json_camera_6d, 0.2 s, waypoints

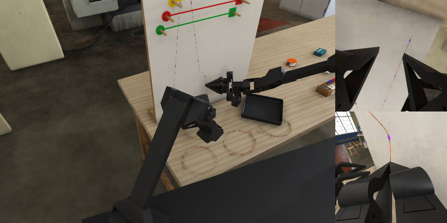R 173 -110 954, -97 -1 25, 18 -75 64, 0. L 77 -15 929, -43 -44 79, -90 31 -32, 45. Camera 1476, -5 -74 -67
{"right": {"position": [0.173, -0.110, 0.954], "rotation": [-0.175, -0.665, -0.726, 0.175, -0.747, 0.642], "gripper": 0.000}, "left": {"position": [0.077, -0.015, 0.929], "rotation": [0.101, 0.841, 0.532, -0.897, 0.308, -0.317], "gripper": 0.045}}

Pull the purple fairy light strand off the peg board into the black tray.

{"right": {"position": [0.173, -0.110, 0.954], "rotation": [-0.176, -0.666, -0.725, 0.176, -0.745, 0.643], "gripper": 0.000}, "left": {"position": [0.077, -0.015, 0.929], "rotation": [0.101, 0.841, 0.532, -0.897, 0.308, -0.318], "gripper": 0.045}}
